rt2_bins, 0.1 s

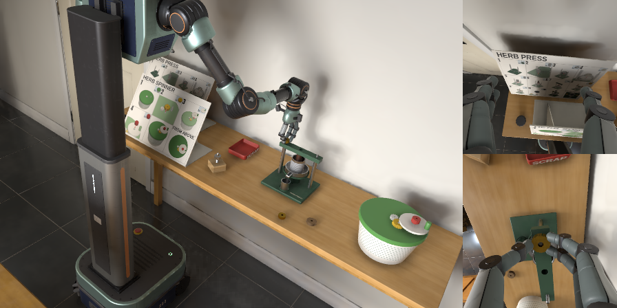R 447 -479 973, -1 1 -100, 100 -6 -1, 19, tips 0 -18 144, 12 18 146, -12 16 145. L 440 259 1162, 50 2 -87, 5 -100 0, 126, tips 0 75 145, 12 -74 147, -12 -74 147. Base. Camera -926 -1119 1862, 69 46 -55, 60 -79 10

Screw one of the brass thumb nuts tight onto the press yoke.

0 128 128 128 129 128 85 248 128 128 128 128 128 128 128 128 128 128 128 128 128 128 128 0 128 128 128 128 128 128 128 128 128 128 128 128
